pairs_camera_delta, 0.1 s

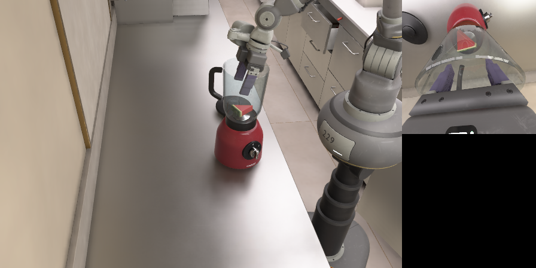R 127 -156 1168, -27 76 59, 12 63 -76, 74. Camera 918, 1 -77 -64

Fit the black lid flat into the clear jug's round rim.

position x=+2 y=-11 z=-10 rotation rx=+0.0 ry=-0.1 rz=+0.1
